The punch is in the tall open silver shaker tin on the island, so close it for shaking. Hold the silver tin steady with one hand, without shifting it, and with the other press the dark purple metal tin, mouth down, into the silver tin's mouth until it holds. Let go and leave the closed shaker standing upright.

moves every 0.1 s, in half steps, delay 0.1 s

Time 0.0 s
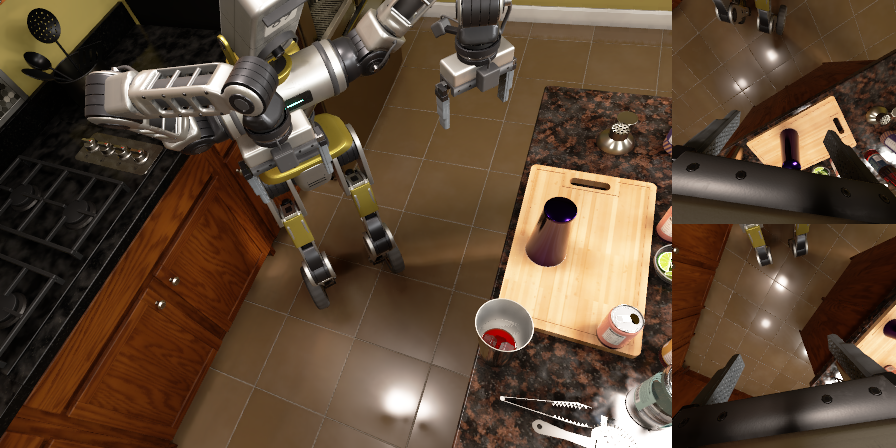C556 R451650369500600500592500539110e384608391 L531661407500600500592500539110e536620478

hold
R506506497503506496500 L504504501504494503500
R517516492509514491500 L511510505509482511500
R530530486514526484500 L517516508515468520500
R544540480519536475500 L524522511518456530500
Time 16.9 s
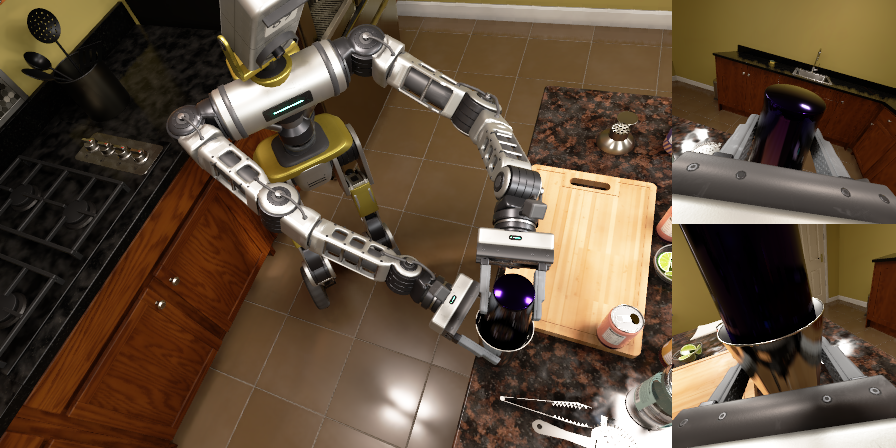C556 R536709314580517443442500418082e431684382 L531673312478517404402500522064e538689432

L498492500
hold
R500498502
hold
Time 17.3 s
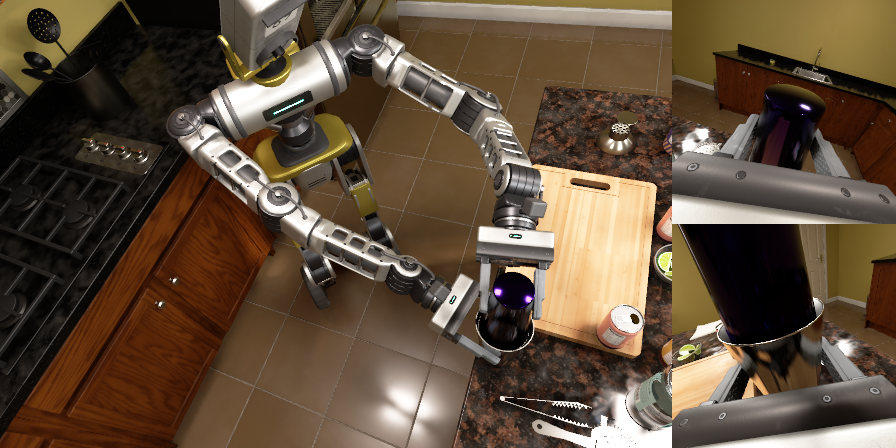C556 R536709314580517443442500419082e431684382 L531672312478517404402500522064e538689432

hold
L500486502
L500476502
L500470500
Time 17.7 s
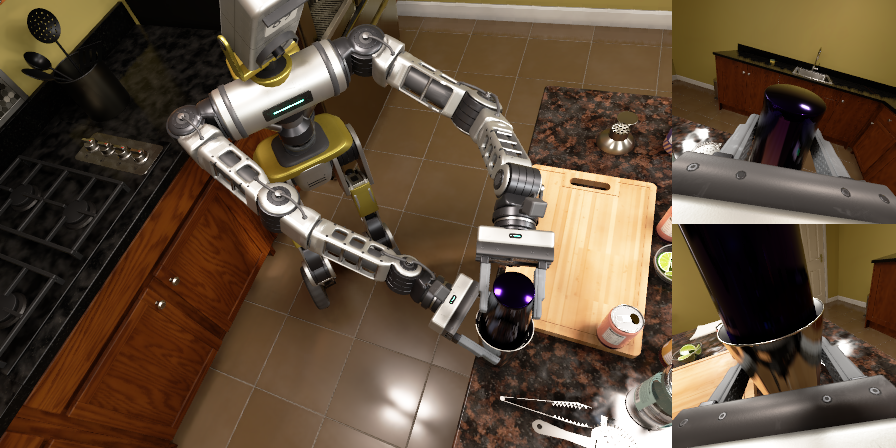C556 R536709314580517443442500419082e431683382 L531670312478517404403500522064e538687432

L498472500
L500476500
L500486502
L500492502
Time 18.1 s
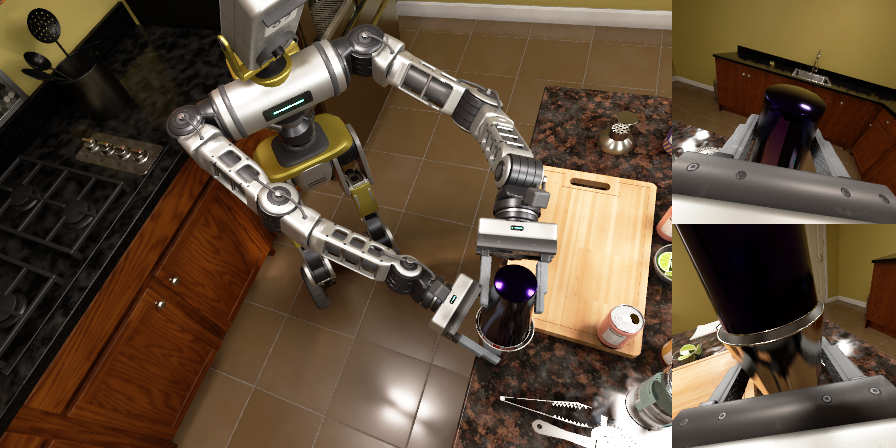C556 R536709314580517443442500419082e431683382 L531665312478517404402500522064e538685431

hold
hold
hold
L500508498502500500500
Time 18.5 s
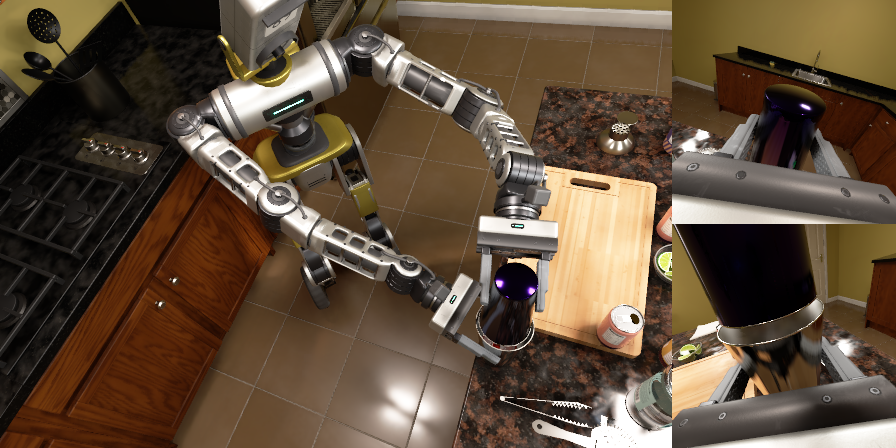C556 R536709314580517443442500419082e431683382 L531664312478517404402500522064e538685431

L500516498504502499500
L498522498
L498524500
L498526502
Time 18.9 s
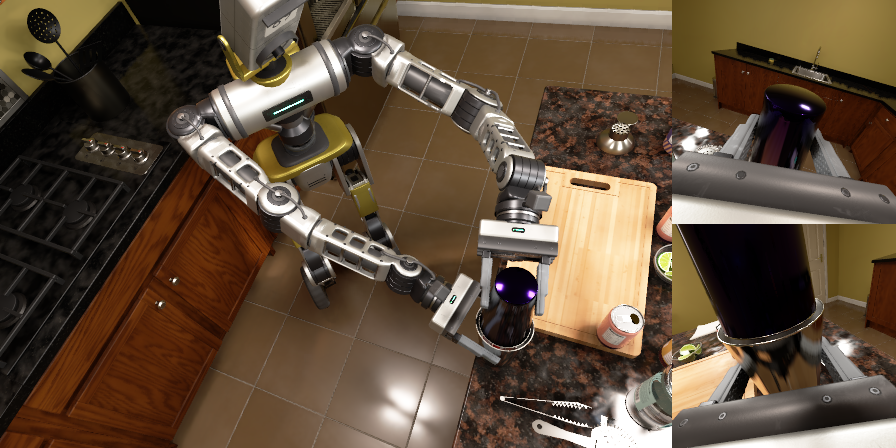C556 R536709314580517443442500419082e431683382 L531668312477519404403500523064e537687431

L500524502
L500520500
L500516500
L500512500502500500500
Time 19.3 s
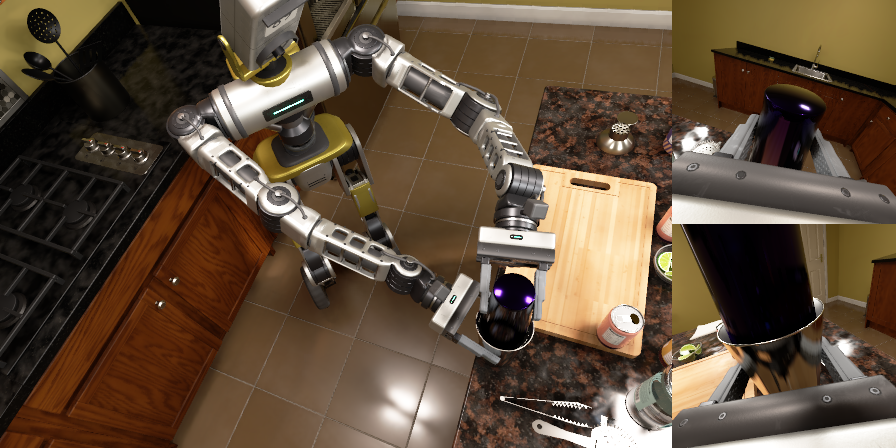C556 R536710314580518443442500419082e431684382 L531673312477519404403500523064e537689431

L500516500
L502518498504500497500
L502522498
R502498500 L502524498
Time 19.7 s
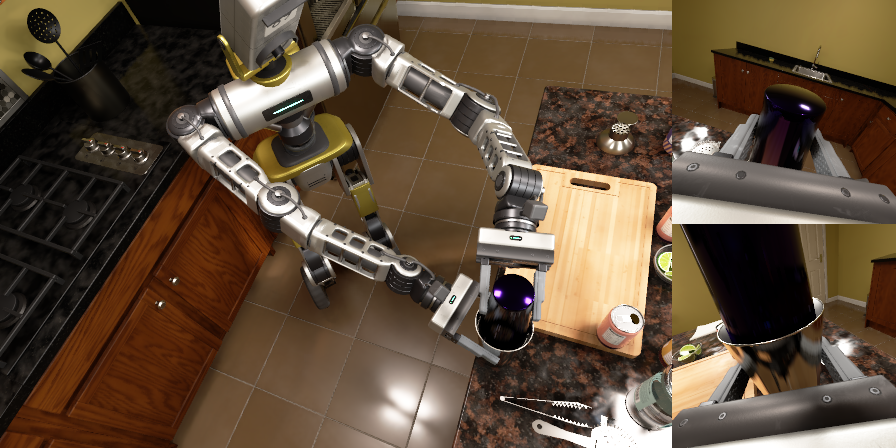C556 R536710314580517443442500419082e431684382 L531673312477519404403500523064e537689431

L502526498
L504526497506500499500
hold
hold
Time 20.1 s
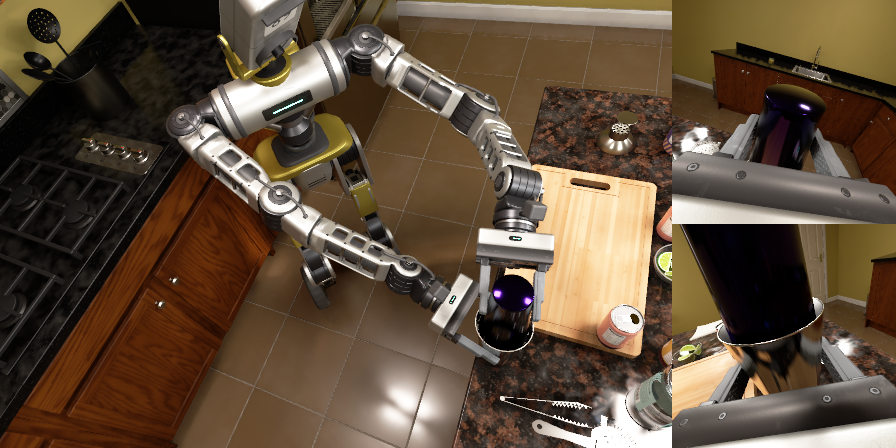C556 R536710314580517443442500419082e432684383 L531673312477518404403500523064e537689431

R502496500498500500528
hold
hold
hold
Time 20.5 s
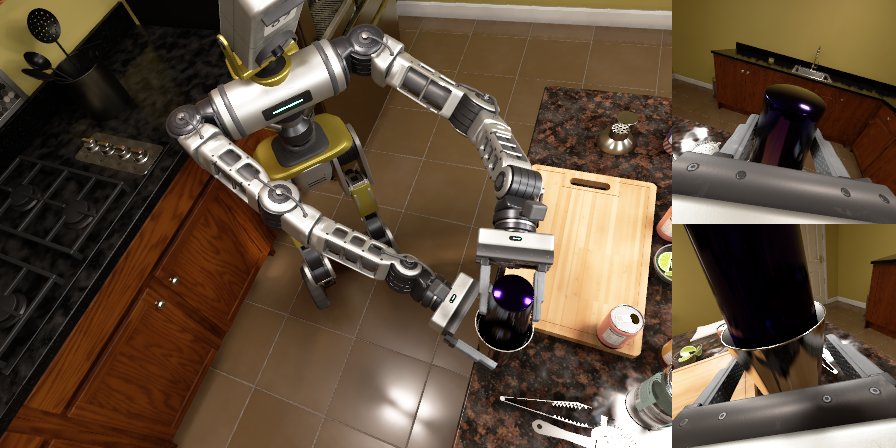C556 R536708315580517442442500419110e432684383 L531673312477518404403500523064e537689431

hold
L504524497
L502522498
L502520498
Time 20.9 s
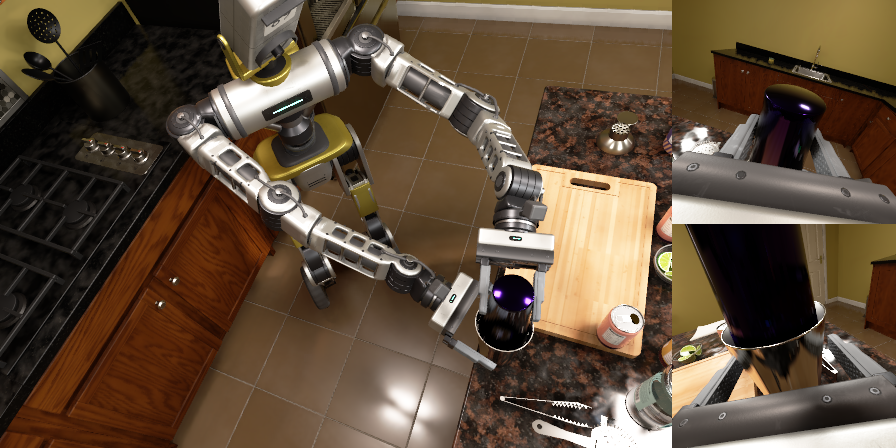C556 R536709314580517443442500419110e432684382 L531673312477518404403500523064e537689431

L502518500
L502514500504500499500
R500502500 L502512500
L502508500
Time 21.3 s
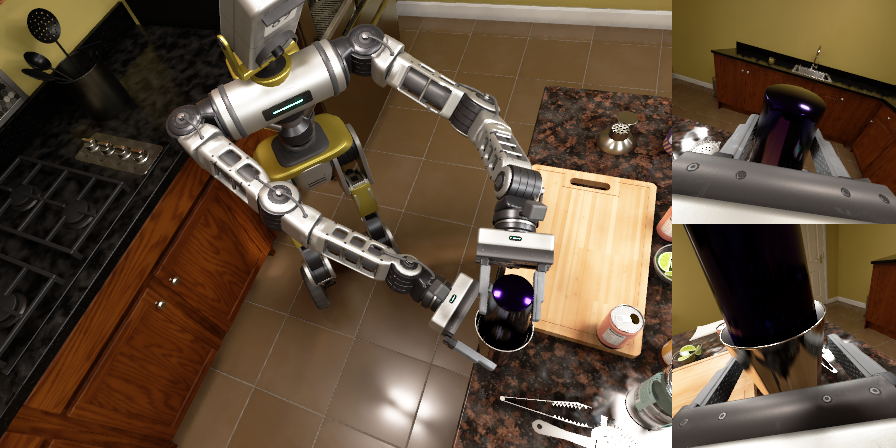C556 R536709314580517443442500419110e431684382 L531673312477518404403500523064e537689431

L502504500502500500500
L502502500
L500498500
L500496500
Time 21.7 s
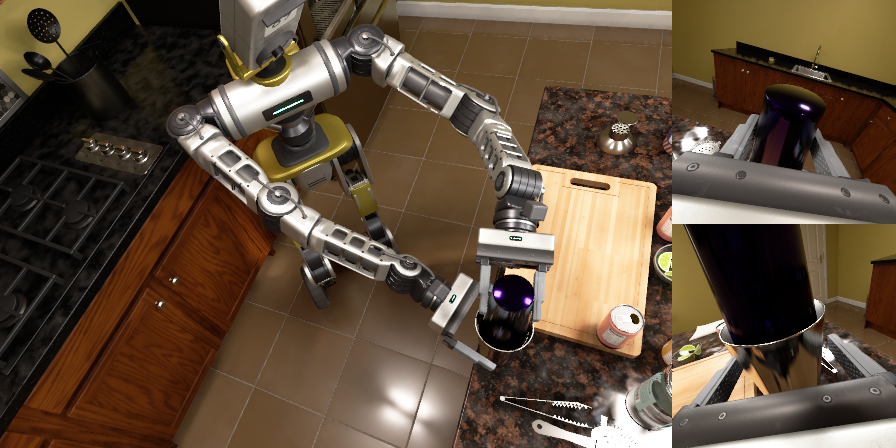C556 R536709314580517443442500419110e431683382 L531673312477519404403500523064e537689431

L500492502500500500500
L500490502
L500488502
Le504492503
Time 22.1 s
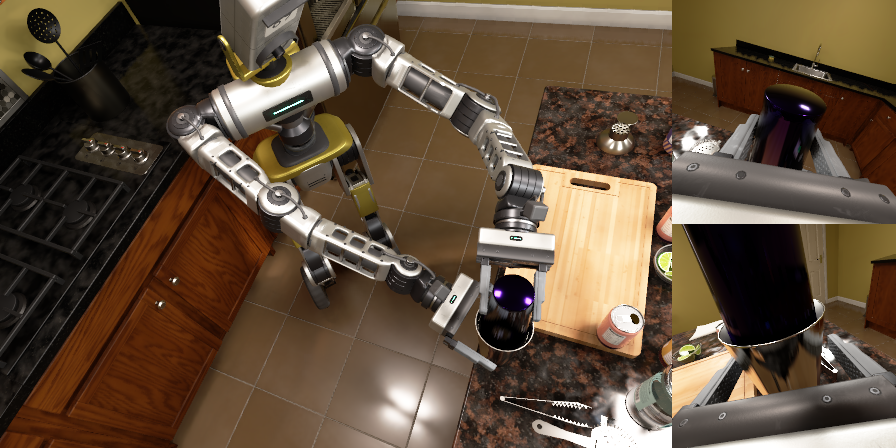C556 R536709314580517443442500419110e431683382 L531673312477519405403500523064e537689431

hold
hold
hold
L498498500
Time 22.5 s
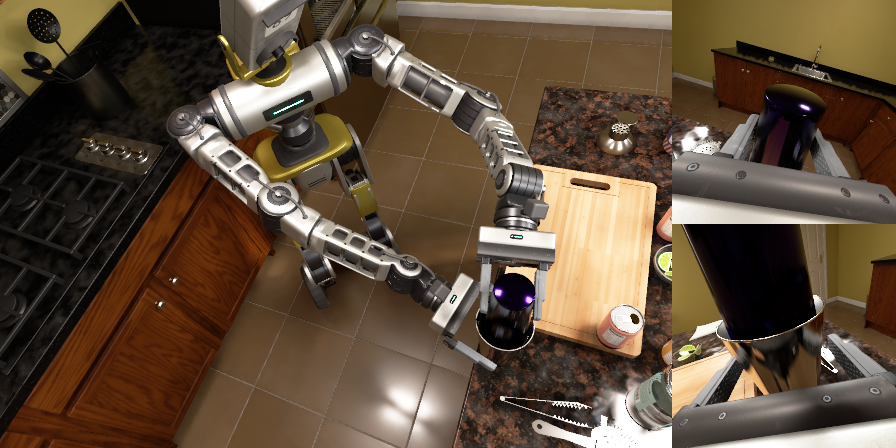C556 R536709314580517443442500419110e431683382 L531672312477519405403500523064e538688432

L500502500
L500506500
hold
L498500502
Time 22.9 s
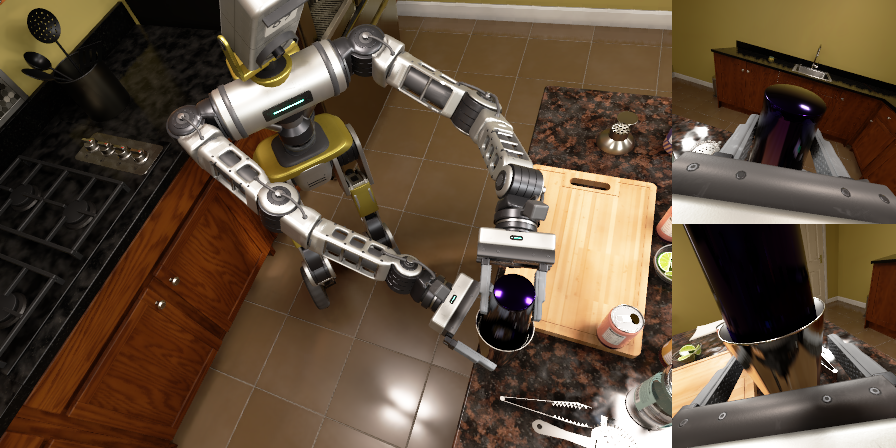C556 R536709314580517443442500419110e431683382 L531673312477519404403500523064e538688432

hold
hold
hold
R495498505 L500500500500500500540
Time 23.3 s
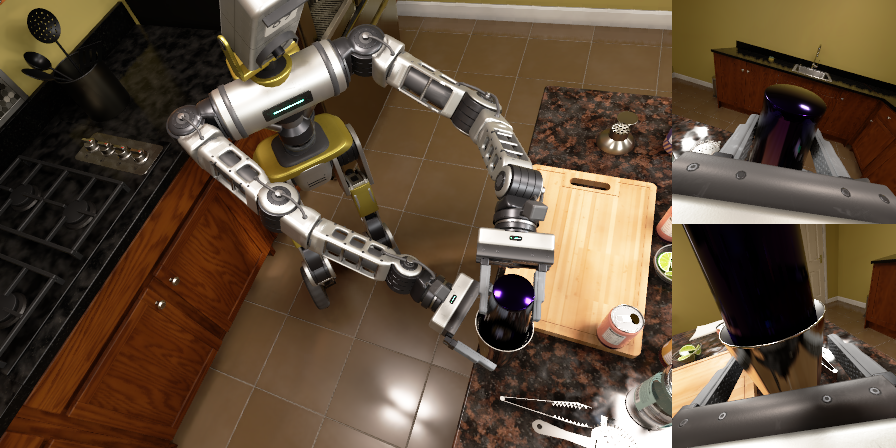C556 R536709314580517443442500419110e431683382 L531673312477519404403500523064e538689432

R489498508 L500500500500500500540
R479498513 L501500504500500500540
R472498520 L503502510500500500510
R459496530 L508500527
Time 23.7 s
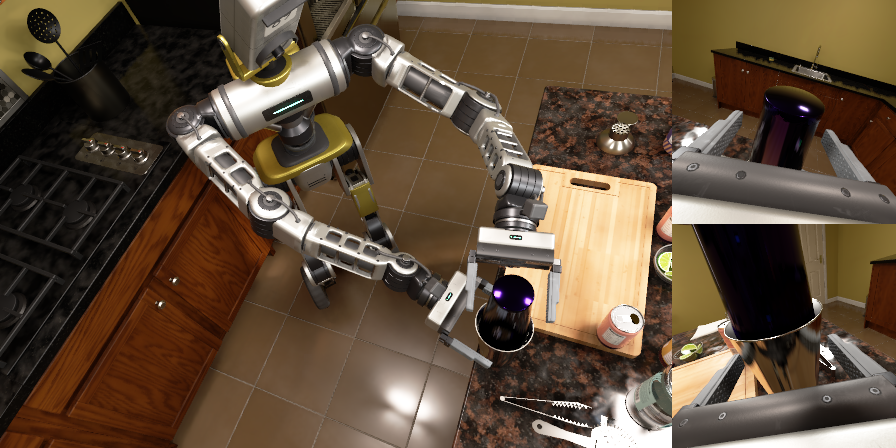C556 R533709317580517442442500419110e423680374 L531673312477519404403500523110e538689433

R451494539 L510496547
R441492546 L517494570
R438492548 L521494586
R441492544 L522492590
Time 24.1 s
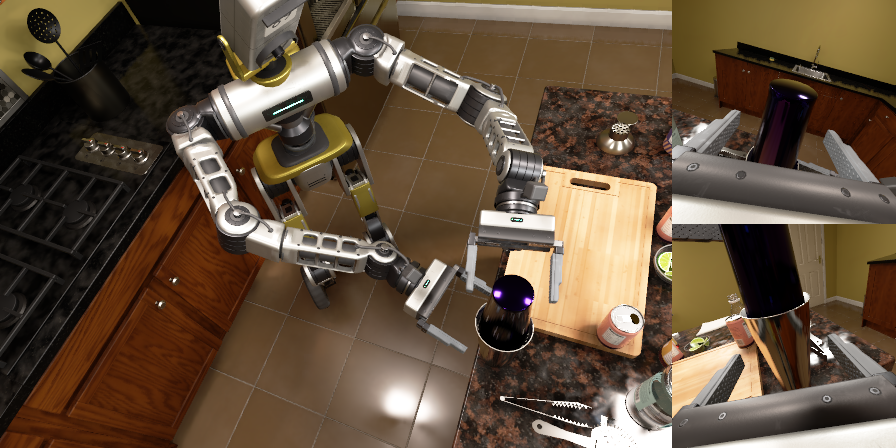C556 R521708325580517442441500419110e407675364 L534672324478518404403500523110e545691445

R450494537 L519492584e535494582
R465496527 L515494567e525492565
R478498519 L510496545
R489500509 L505498522
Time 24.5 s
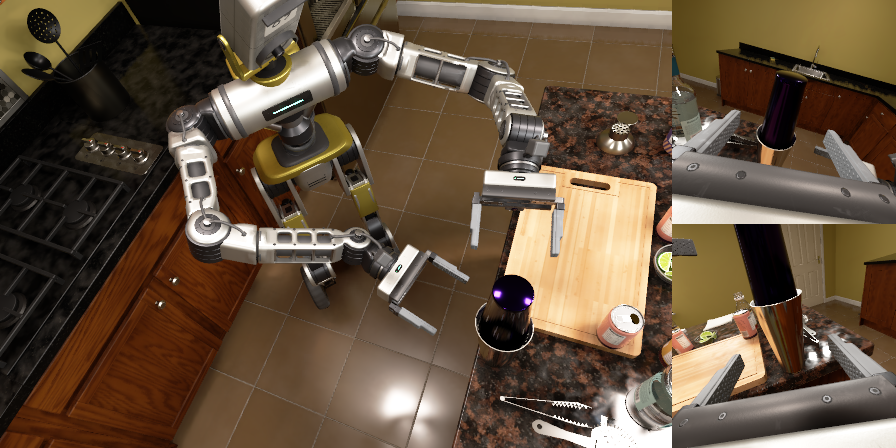C556 R511706332580517442442500419110e399673361 L537670340477518404403500523110e551690459

hold
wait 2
L500500500
hold
R500502498 L502502500
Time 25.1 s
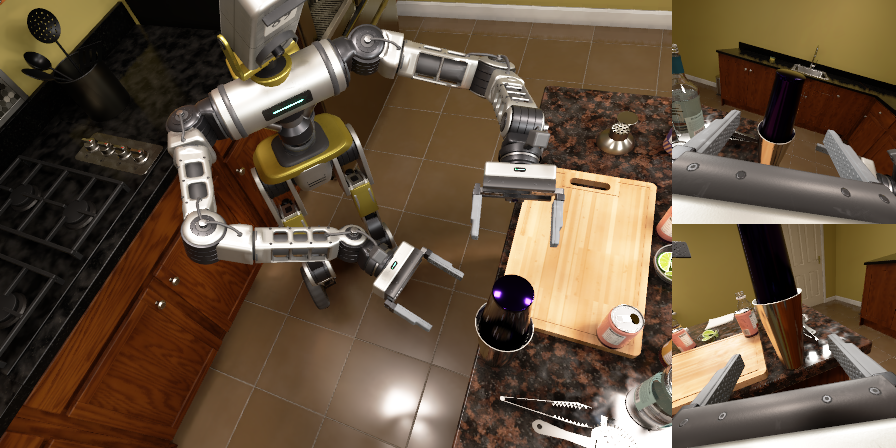C556 R510706333580517443442500419110e399673361 L538670342477518404403500523110e551690460

hold
hold
hold
hold
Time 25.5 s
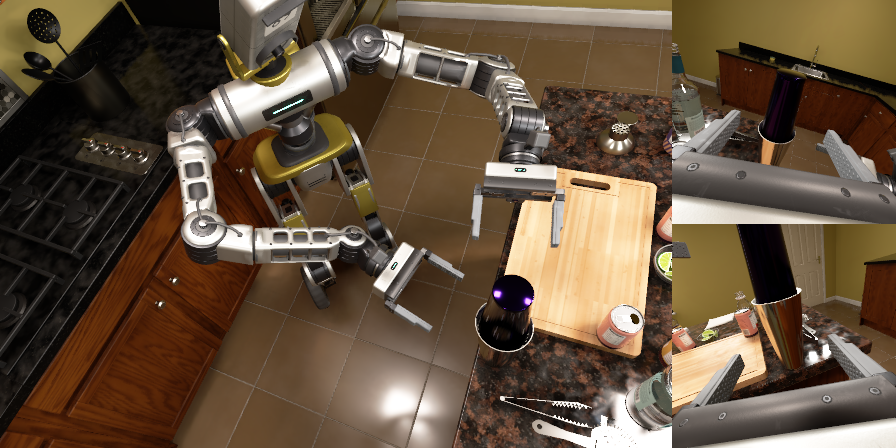C556 R510707332580517443442500419110e398673361 L538670342477518404403500523110e551691460

hold
hold
hold
hold
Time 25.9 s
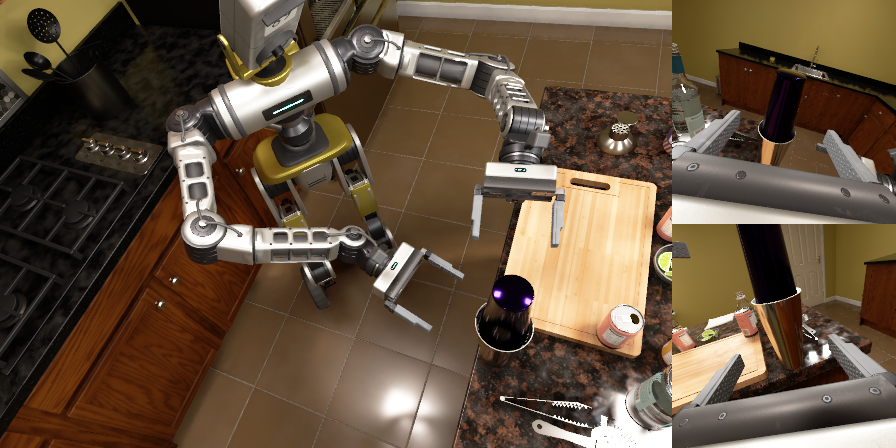C556 R510707332580517443442500419110e398673361 L538670342477519404403500523110e551691460

hold
hold
hold
hold
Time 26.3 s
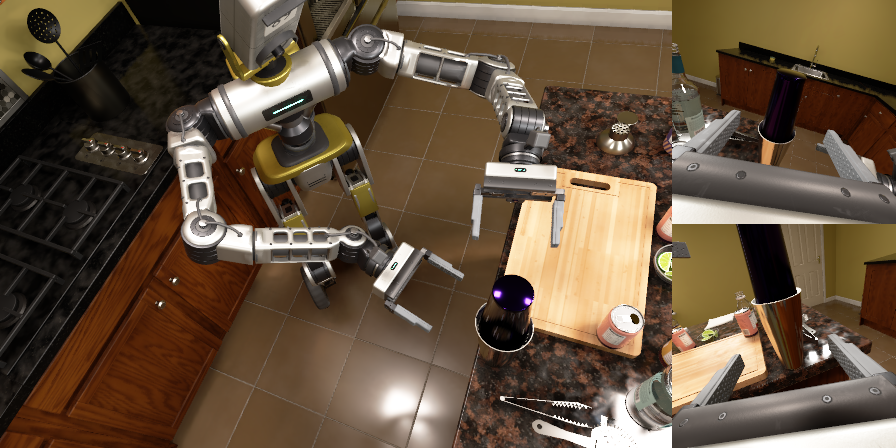C556 R510707332580517443442500419110e398673361 L538670342477519404403500523110e551691460

done
